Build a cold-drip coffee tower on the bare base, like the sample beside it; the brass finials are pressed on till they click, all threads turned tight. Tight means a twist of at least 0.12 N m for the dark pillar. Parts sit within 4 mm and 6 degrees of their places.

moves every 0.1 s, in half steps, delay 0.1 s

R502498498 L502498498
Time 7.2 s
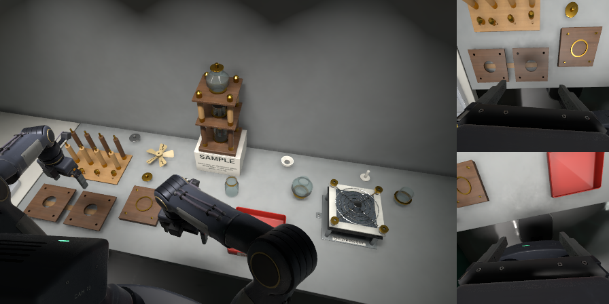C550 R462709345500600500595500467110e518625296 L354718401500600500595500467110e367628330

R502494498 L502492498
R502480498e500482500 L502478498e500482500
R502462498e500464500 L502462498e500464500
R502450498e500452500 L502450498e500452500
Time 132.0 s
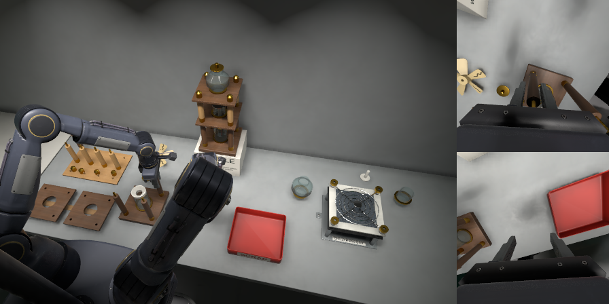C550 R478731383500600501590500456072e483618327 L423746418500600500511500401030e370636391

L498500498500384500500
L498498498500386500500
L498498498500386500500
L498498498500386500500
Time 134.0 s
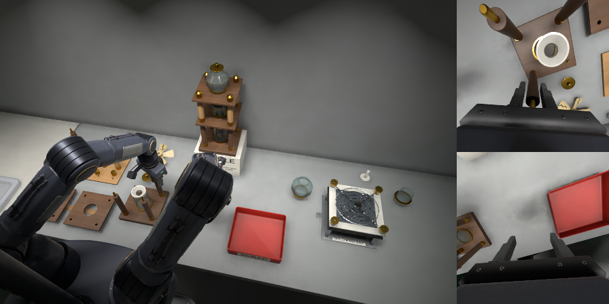C550 R478731383500600501590500456072e483618327 L423746417500600500419500559030e403637360

L498498498500500500470
hold
hold
hold
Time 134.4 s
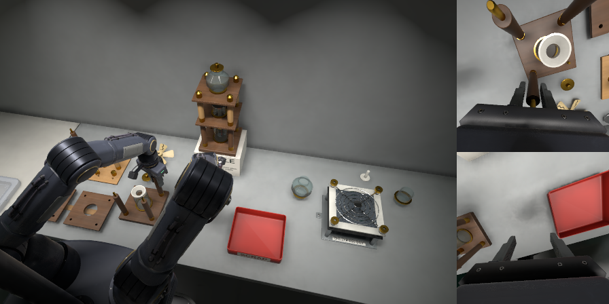C550 R478731383500600501590500456072e483618327 L423746418500600500418500557030e403637360

hold
hold
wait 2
L498500498500546500500
L498500498500592500500
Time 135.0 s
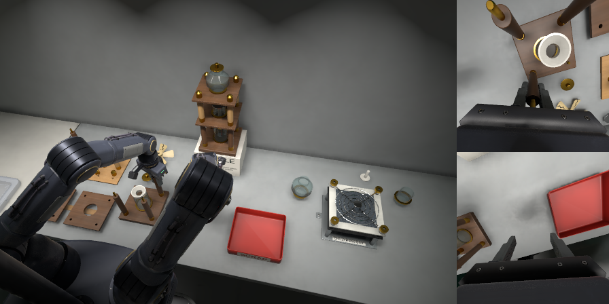C550 R478731383500600501590500456072e483618327 L423746418500600500419500559021e403637360

L496500499500614500500
L496500499500614500500
L496500499500614500500
L496500499500616500500
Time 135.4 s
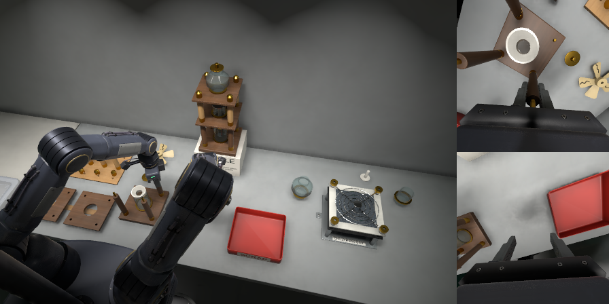C550 R478731383500600501590501456072e483618327 L423746417500600500486500599021e398634365

L496500501500616500500
L496500501500616498500
L496500501500614498500
L497500503500612500500
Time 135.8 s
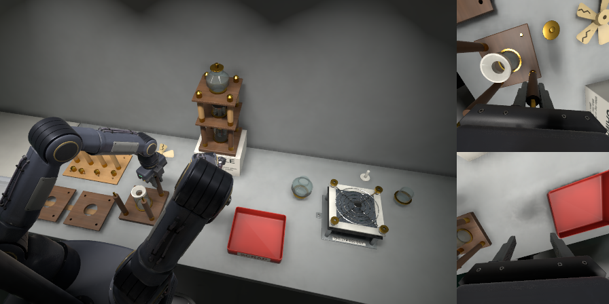C550 R478731383500600501590501456072e483618327 L423746417500600500562500578021e390632372

L497500503500616500500
L497500503500616500500
L497500503500616500500
L499500504500614500500
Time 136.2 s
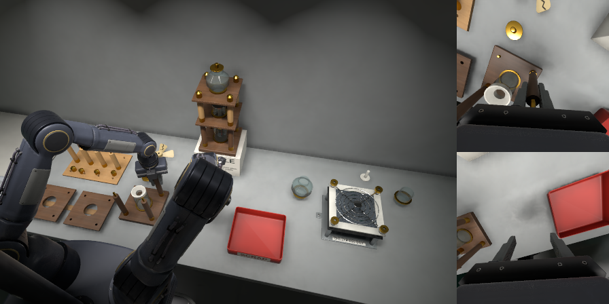C550 R478731383500600501590501456072e484618327 L423746417500600500600500507021e383632378

L499500504500614500500
L499500504500616500500
L501500504500614500500
L500500502500614500500
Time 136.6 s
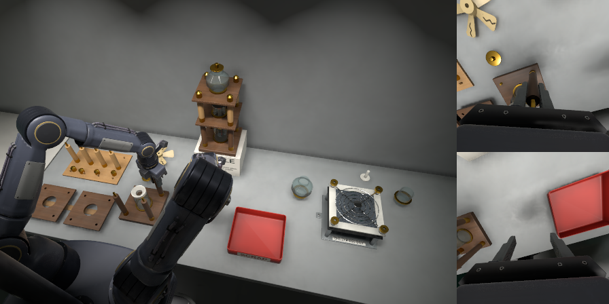C550 R477731383500600501590500456072e484618327 L423746417500600500573500432021e376633385

L500500502500612500500
L500500502500616500500
L502500502500618500500
L502500502500614500500
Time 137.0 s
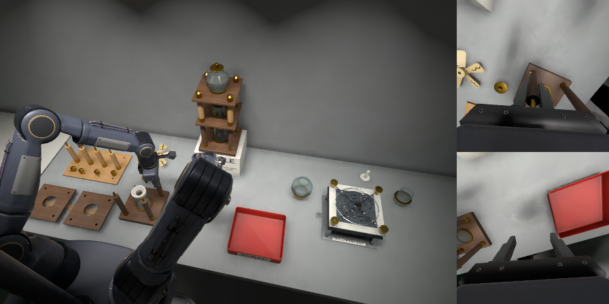C550 R477731383500600501590500456072e484618327 L422746417500600500500500400021e370635391

L502500500500614500500
L502500500500616500500
L502500500500614500500
L502500498500616500500
